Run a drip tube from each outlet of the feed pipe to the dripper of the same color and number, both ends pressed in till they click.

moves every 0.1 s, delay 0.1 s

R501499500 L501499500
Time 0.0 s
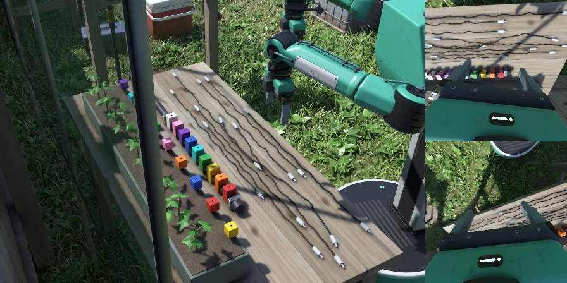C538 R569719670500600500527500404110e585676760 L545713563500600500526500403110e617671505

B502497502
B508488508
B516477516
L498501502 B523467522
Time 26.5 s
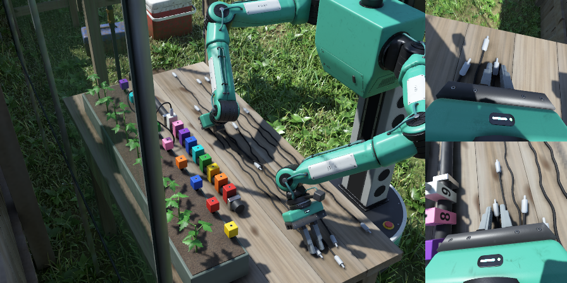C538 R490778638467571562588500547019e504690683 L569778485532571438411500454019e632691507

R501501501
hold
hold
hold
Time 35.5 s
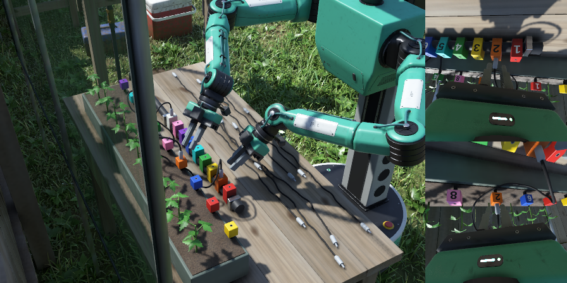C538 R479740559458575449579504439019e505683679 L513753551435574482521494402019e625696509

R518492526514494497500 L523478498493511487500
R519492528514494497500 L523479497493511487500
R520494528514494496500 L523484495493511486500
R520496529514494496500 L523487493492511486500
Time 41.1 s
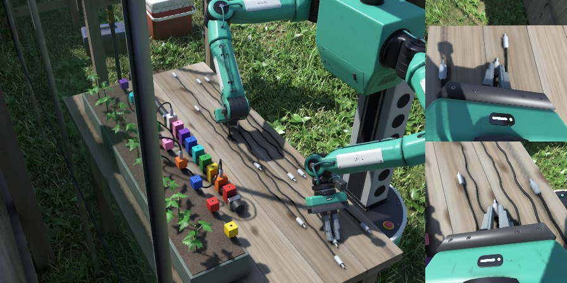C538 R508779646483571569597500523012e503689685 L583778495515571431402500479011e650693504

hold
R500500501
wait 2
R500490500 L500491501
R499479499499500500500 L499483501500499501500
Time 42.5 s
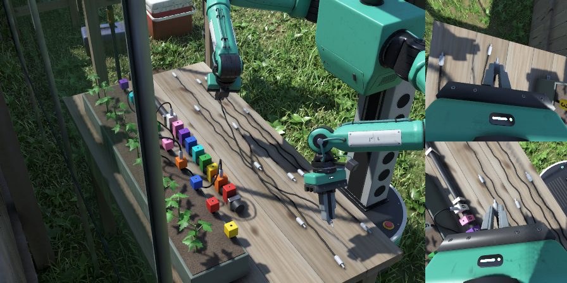C538 R501742631486587547599512508012e504669694 L574750490508585447414479454011e660685504

R485463468486506503500e505487494 L479467488507489513500
R483466466486506503500e505491492 L477468486507489513500
R482468464486506503500e505494488 L474468485507490513500
R483470462486506503500e506495485 L472469485506490514500
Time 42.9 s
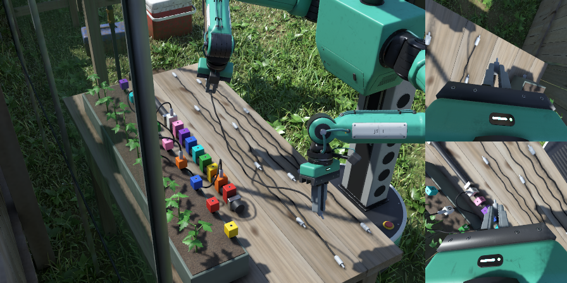C538 R494726616485594529598517495012e506662692 L564736484499591458428470437011e659681504

R486472460486506503500e508495480 L470470486506489514500
R488475457486506503500e509497477 L469472485507489513500
R492480454485506503500e509500473 L468474486507489513500
R496485452485506503500e510502471 L467477489507489513500
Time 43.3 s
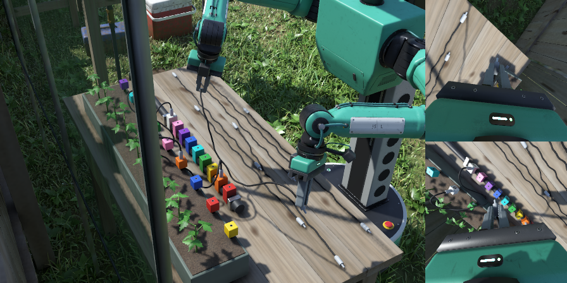C538 R487715596483598511597519482012e509660684 L550723477487594468446466423011e652678505

R502489450486506504500 L467479492507490514500
R508492450486506504500 L467481494507490514500
R514496450486506503500 L468484498507489513500
R517500451485506503500e514506471 L468486504507489513500
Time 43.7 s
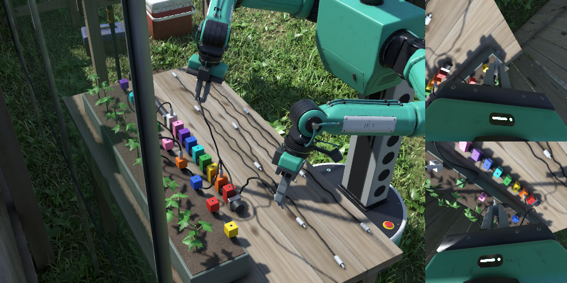C538 R488710574478597492593519469012e514661672 L535715473472593476467467412011e643677506

R520505452485506503500e515506473 L468489510507489513500
R524508455485506504500 L468491515507489514500
R529514459486506503500 L466494522507489514500
R533520464486506503500 L465498528507489513500e483504503
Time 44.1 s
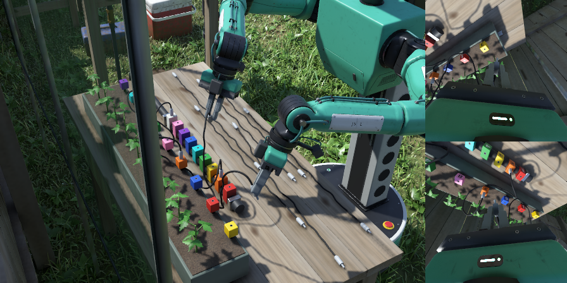C538 R496713552471592474589515456012e520663661 L521711478458589480489473404011e635677507

R534527474485506503500 L464504535507490513500e484505503
R532533485486506503500 L466509539507490513500e488507503
R526540494486506503500 L470516538507490513500
R519544498486506503500e496516499 L475521533507490513500
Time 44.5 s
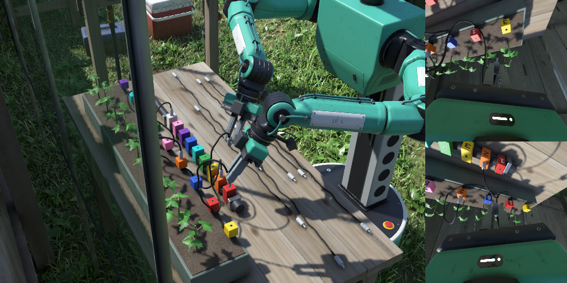C538 R510726541463583459583509445012e521667656 L505714493445581482509484402011e630679508

R509548498486506502500 L480528526507489513500
R500547496487505502500 L486533519506490512500
R493541495491504502500 L492533512505493509500
R491531495495502501500e502524492 L496529506503496505500
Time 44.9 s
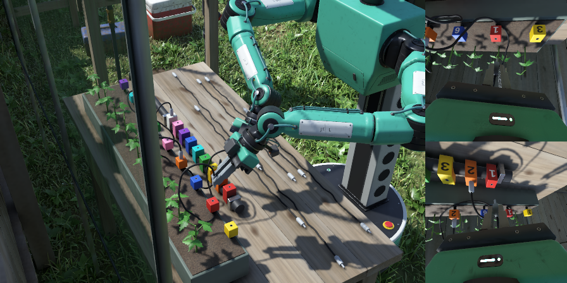C538 R513747539456573447578501438012e519677655 L497728503434572480526497403011e628686508

R493519497 L500521503
R495511500 L501514503
R497504501 L501506502
hold
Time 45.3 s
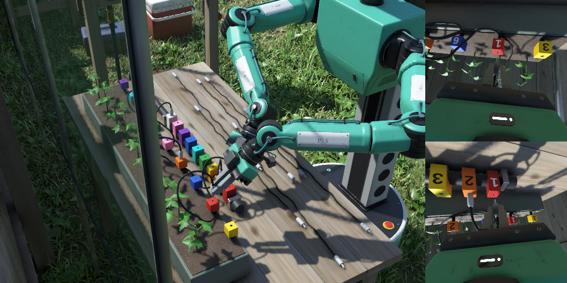C538 R509756538455571445577500437012e519684654 L497737504432571480528500404011e628692508

hold
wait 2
R501502501 L500501501
R501504501 L499504502
R501505502 L499505502
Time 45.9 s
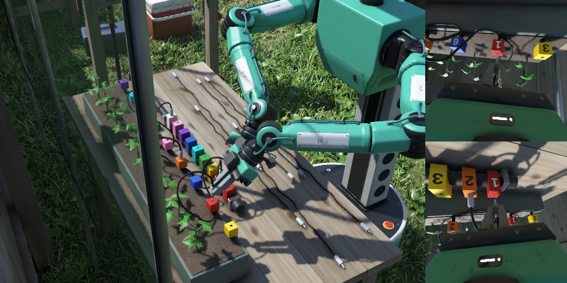C538 R509756538455571445577500437012e520685653 L497737504432571480528500404011e627692508

R501505502 L500504501
R501504502 L501504501
R500504501501500500500 L501504501
R500507501 L500507501501500499500e495500501
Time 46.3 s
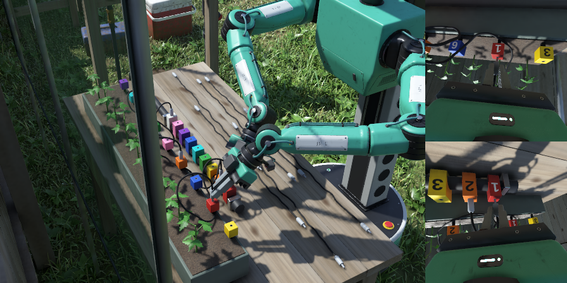C538 R510759538455571445577500437012e520686653 L496740504432571480528500404011e627694508

R500511501502501499500e504507496 L500511501501500498500
R500517501503500497500 L500517501501500497500
R501521501504500497500 L499523501501500495500
R501523501504500497500 L499526501
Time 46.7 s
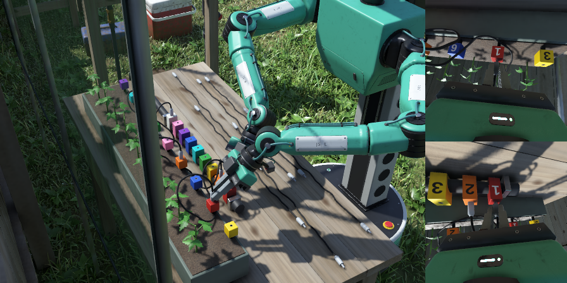C538 R509761538456572447577500436012e521688652 L497742504432571481528501404011e626693508

R501522501 L499527501502500495500
R501524500 L499525500
R501523500
R501516501503500497500 L500517501502501496500
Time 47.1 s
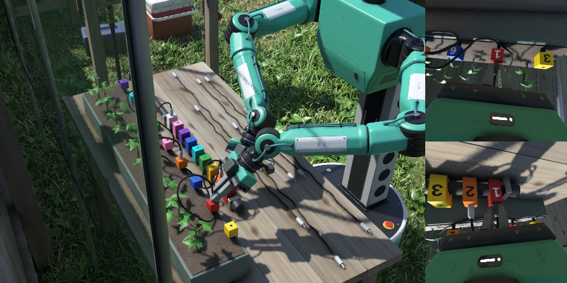C538 R509762537455572447577501436012e521690651 L496743504433571480528500404011e625694509

R501509501501500499500 L500509501501501498500
R502502502500500500500 L500503501500500499500
R502497502500499500500e499495502 L501497501500500500500
R502495502e500495500 L501496501
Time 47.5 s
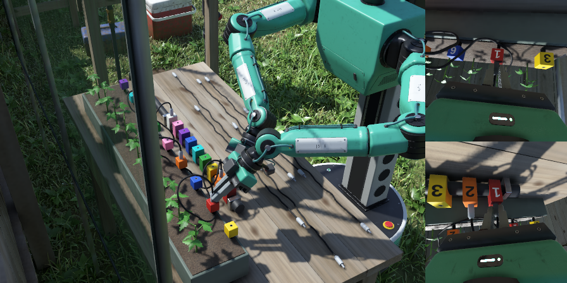C538 R509762538454571446577501436012e520690652 L497743504432571481528500404011e626694508

R502495502499500500500e500498500
Re501499498
hold
R501498502500500500500
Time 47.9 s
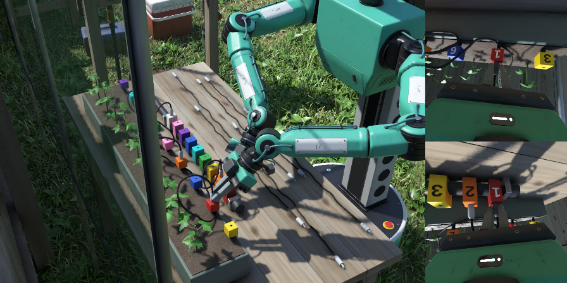C538 R509762538455571446577501436012e520688652 L497743504432571481527500404011e627694508

hold
hold
hold
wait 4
R501498502500500500510 L501496501499500501510
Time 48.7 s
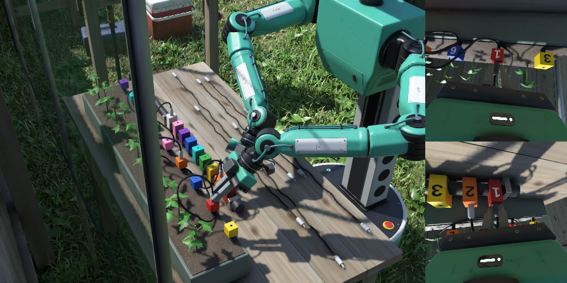C538 R509762538455571446577501436012e520688652 L497743504433571481527500404011e627694508

R501498502500500500508 L501496501499500501508
L501498502
R504496506 L506499504
R509490514499500500500 L515497506
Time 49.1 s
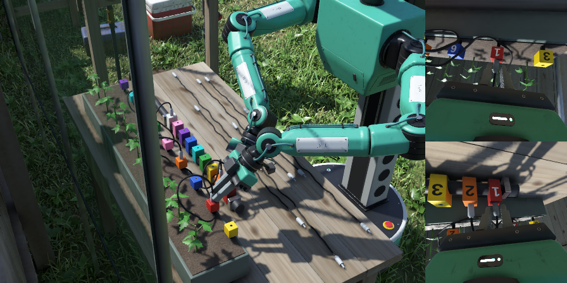C538 R510762538455571446577501436022e520688652 L497742504432571481527500404019e627694508

R514480523501499500500 L524492510499501499500
R515470532505497500500e490470519 L531488515498503496500
R512467539509495500500 L533487519497505492500
R506469544512494499500 L532489521496507488500
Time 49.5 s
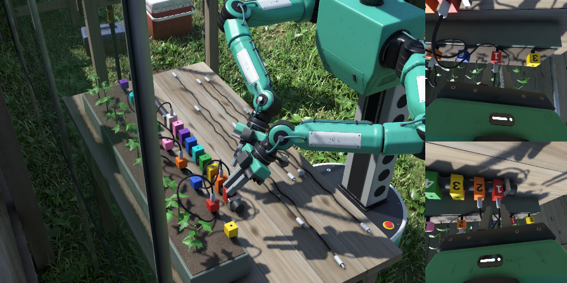C538 R516750551457575449580505440020e515675662 L510738509435574481523496403019e638691505

R500476547514493498500e489470531 L530492523495509486500e508486500
R495482550515492498500e490474533 L529495526495510486500e505486499
R493487553515492499500e489479536 L528497527495510486500
R491491554515492499500e490484535 L527498528495509486500
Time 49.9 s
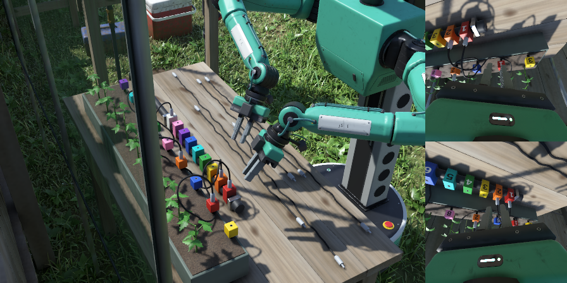C538 R515742569464584460585513450020e512665673 L522736518447583483510486402019e641686505

R489495555515492498500e491488534 L524499528494509485500
R489498555515492498500e491491536 L522500527494510485500
R488500556515492499500e493493533 L520502527495510486500
R488501555516492499500e494495532 L519503526495509486500
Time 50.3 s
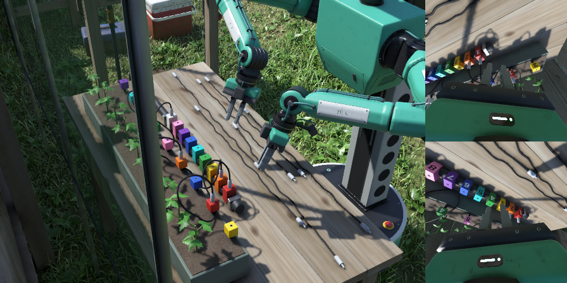C538 R511740596470593477592521466020e507658693 L533736530465592481489476404019e639681506

R487502555516492498500e495496531 L518504526494509485500
R487503555515492498500e496497531 L516504526494509486500
R487504556515492499500e497498530 L514505526495510486500
R487505556516492499500e498499528 L513505525495510486500
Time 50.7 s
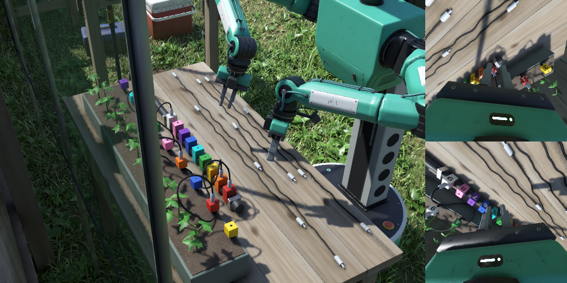C538 R507742617474596492595524481020e506656704 L540738540480595477472471408019e634678507

R488504555516492499500e499499527 L513505524494509486500
R488505555516492499500e500500526 L512507523494509486500
R487506555515493499500e501500526 L511507523494509486500
R487506555515493499500e501500525 L510508523494509486500
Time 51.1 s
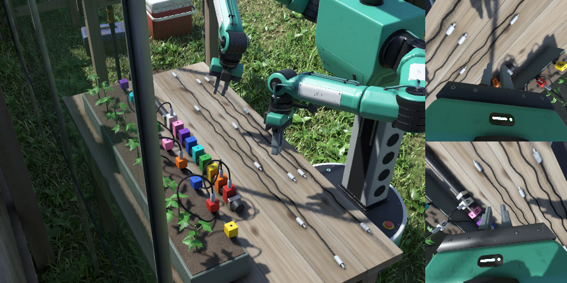C538 R502744641476596512597524499020e506655718 L546741550496595470453471416019e624675511

R488507555516492499500e500505525 L510509523495510485500
R488508553515492499500e497517528 L509510522495510486500
R488509553515492499500e497520528 L509511521494509486500
R488510553515492499500e498521528 L508512521494509486500e468498519
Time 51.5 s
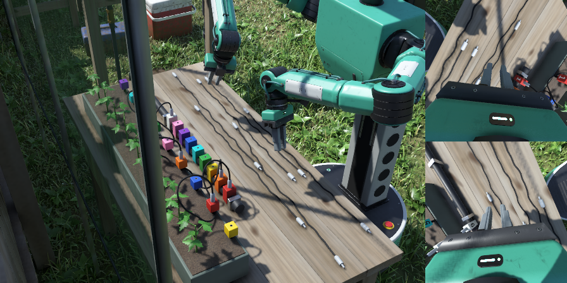C538 R496748664476592530597520516020e506658731 L550746559511591460436476427019e611674517

R488512552515492499500e500518525 L508514520495509486500e468493522
R489514551516492499500 L508515518495509486500e468494524
R489516550516492499500e501517521 L508518517495509487500e469503523
R489518548515492499500e501523522 L508521515495510487500e468502527
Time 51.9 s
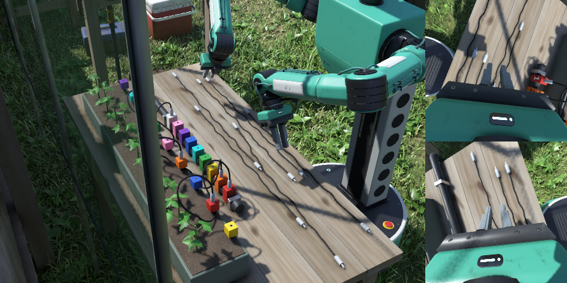C538 R491754687473584547594512532020e507665743 L553752568524583450422485439019e597672527

R489524545514493500500 L508525512494510486500e469504527
R489529541514492500500e499523510 L508530509494509486500e471514525
R491528531512494499500e498526507 L507531503496507490500e479520517
R495525519507497500500e498524505 L505527499498504495500
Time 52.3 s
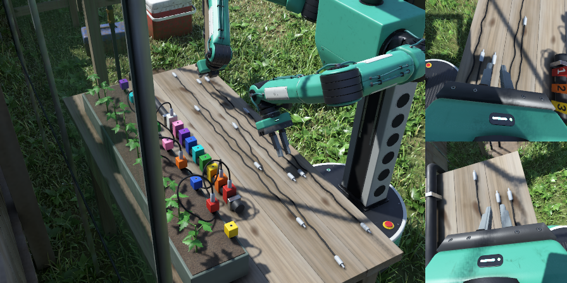C538 R487766707468573560589502545020e508675752 L556764572532572439412498452019e584675538

R498516508e498515501 L504517497
R501505502501499500500e499508501 L503506498500500500500
Re499502498 L502500500500500500500
hold
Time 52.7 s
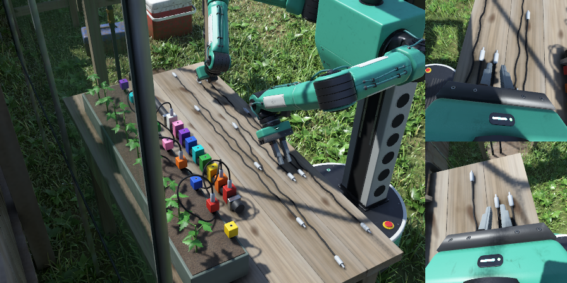C538 R486771710467571563588500547020e507682753 L557771571533571437411500454019e581680540

hold
hold
R501499499
R502499498 L502500498
L502500497
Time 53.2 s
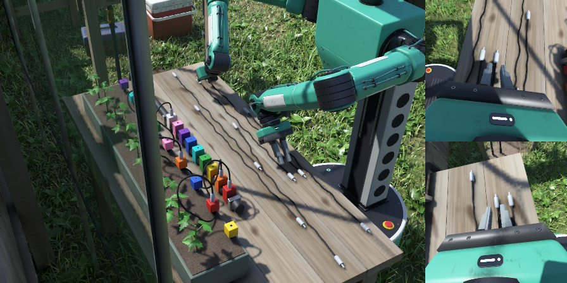C538 R485771710467571563588500547020e507682753 L557771572533571437411500454019e581680540

hold
hold
hold
R498501506 L506502492
R496505512e504509512 L511506484
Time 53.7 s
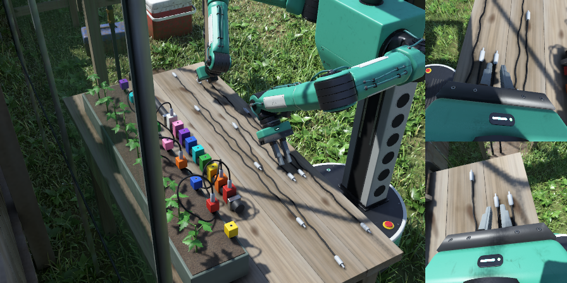C538 R486771710467571563588500547020e507682753 L557771571533571437411500454019e581680540

R495508514e505515515 L511509483
R494509512e504513512 L508510486
R496509509e501506503 L506510491
R499508504e499505498 L504509495
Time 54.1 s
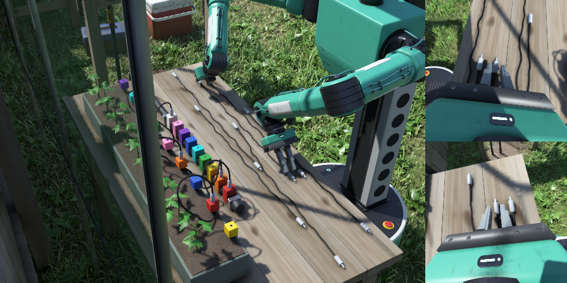C538 R483775715467571563589500547020e509686759 L561774564533571437411500454019e585681535

R500506501e499505499 L502507497
R501504500e498503496 L501505499
R501502500 L501502500
R501500500
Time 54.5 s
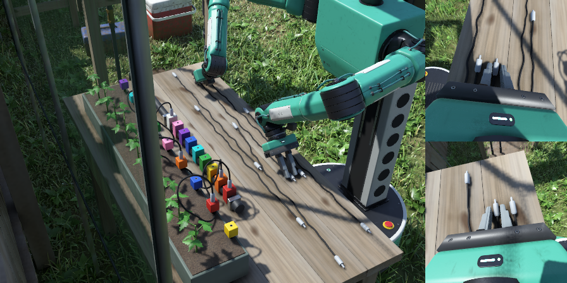C538 R482778717467571563588500547020e509688758 L561778563533571437411500454019e585683535

hold
hold
R501499500500500500481 L501499500500500500481
hold
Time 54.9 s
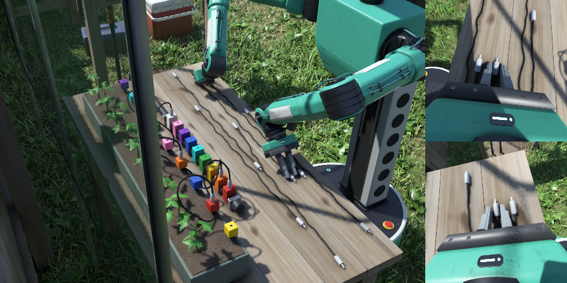C538 R482779717467571563588500547019e509688758 L562778563533571437411500454015e585683535

hold
hold
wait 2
R501492499 L501491499
R500483498499501501500 L499480498501500501500
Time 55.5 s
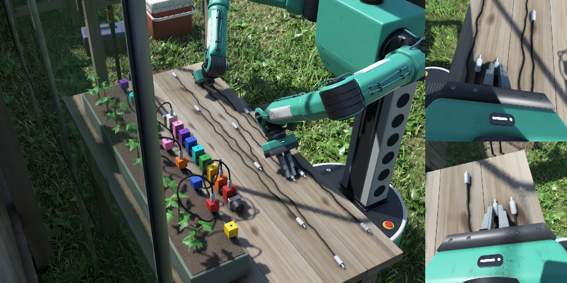C538 R482779717467571563588500547011e509688758 L562778563533570437411500454011e585683535

R499472494495503501500 L496466496502498504500
R497465490492505501500 L492456494503495508500
R494462486489507502500 L487452491505493511500
R491462483487508502500 L484453489506492512500e527472487
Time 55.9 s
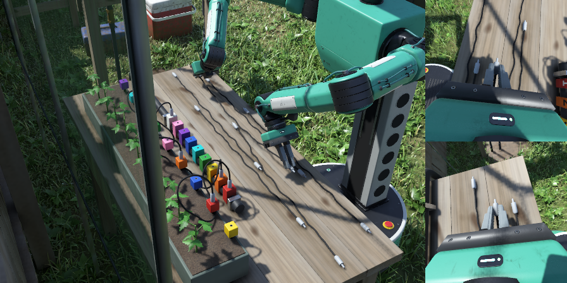C538 R481768714469575559590504543011e512684763 L559764562530574440413496451011e590674531

R489463480486508502500e505487505 L481456487506492512500
R488464479486508502500e503485501 L478457486506491513500
R486464476486508502500 L476458484506491513500
R484466474486508502500 L474461482506492513500
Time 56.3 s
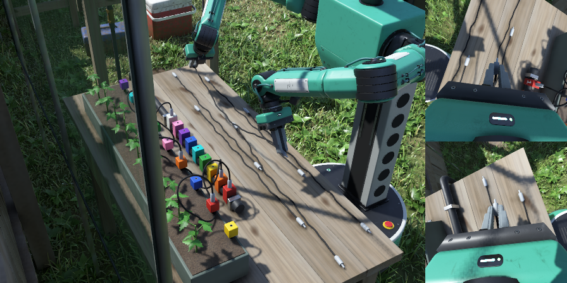C538 R476752706473585546595515529011e514678766 L550745557522585452422486439011e603663525

R482466471486509502500 L471463481505492513500
R480467469486509502500 L468465481505491513500
R477468468485508502500e494489484 L466467482506491513500e505493500
R476469466485508503500 L465470483506492514500e501495501
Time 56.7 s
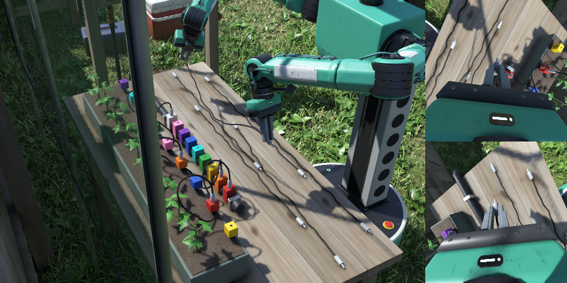C538 R466736692475593528597523510011e513673761 L534726548509593463436477426011e610658523

R475470464485508503500 L464473485506492514500e497498502
R475472462485509502500 L463476488506491514500
R475475460485509502500 L463480494506491514500
R475477459485508503500 L464484500506491514500
